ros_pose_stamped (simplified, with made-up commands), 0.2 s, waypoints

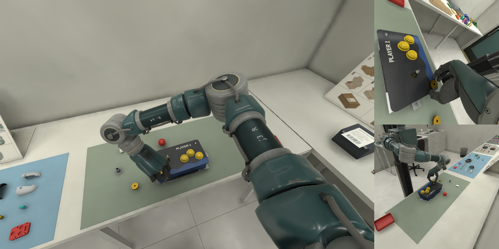R 427 -30 64, -1 -1 -100, -74 -67 1, 30, tips 14 24 124, 24 69 126, 7 69 125, -10 41 66, -21 40 59. Base. Head -20 46. Camera 130 -28 600, 65 -24 -72, -34 -94 0
pose: {position: {x: 0.4266, y: -0.0300, z: 0.0639}, orientation: {x: 0.914, y: -0.407, z: -0.001, w: 0.006}}
gripper: {position: 0.0296}
thumb: {thumb_x: 0.0144, thumb_y: 0.0243, thumb_z: 0.1240}
index: {index_x: 0.0236, index_y: 0.0685, index_z: 0.1257}
middle: {middle_x: 0.0067, middle_y: 0.0692, middle_z: 0.1254}
ring: {ring_x: -0.0102, ring_y: 0.0405, ring_z: 0.0657}
little: {little_x: -0.0213, little_y: 0.0398, little_z: 0.0589}
base: {forward: 0.0000, left: 0.0000, turn_left: 0.000}
head: {pan: -0.351, tilt: 0.799}

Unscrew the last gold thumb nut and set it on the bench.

pose: {position: {x: 0.4279, y: -0.0317, z: 0.0648}, orientation: {x: 0.772, y: -0.636, z: 0.002, w: 0.002}}
gripper: {position: 0.0304}
thumb: {thumb_x: 0.0146, thumb_y: 0.0244, thumb_z: 0.1244}
index: {index_x: 0.0237, index_y: 0.0690, index_z: 0.1253}
ring: {ring_x: -0.0102, ring_y: 0.0401, ring_z: 0.0652}
little: {little_x: -0.0212, little_y: 0.0394, little_z: 0.0593}
